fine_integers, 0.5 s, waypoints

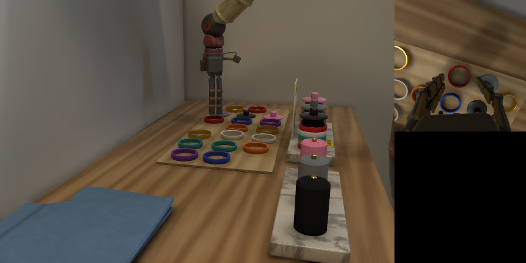R 703 -372 61, 0 0 -100, 25 -97 0, 83. Base. Camera 505 1030 372, 17 -95 -27, -98 -18 -1
70264,-37196,6105,-31159,-3997,70,8341,0,0,0

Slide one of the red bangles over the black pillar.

70317,-36884,2848,-31164,-3993,65,8342,6,-13,0
